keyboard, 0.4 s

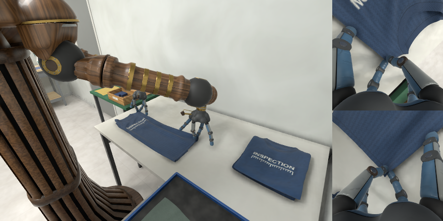R 140 660 866, -20 96 -21, 68 29 68, 0, tips 0 -9 180, 128 0 171, 1 10 180, -116 0 177. L -302 661 1303, -21 96 -20, -67 -29 -68, 0, tips 0 7 180, 115 0 177, 0 -11 179, -116 0 177. Base. Camera 694, -4 47 88, 100 8 0

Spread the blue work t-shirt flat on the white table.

R> a7 r11 s8 L> a7 r9 s7
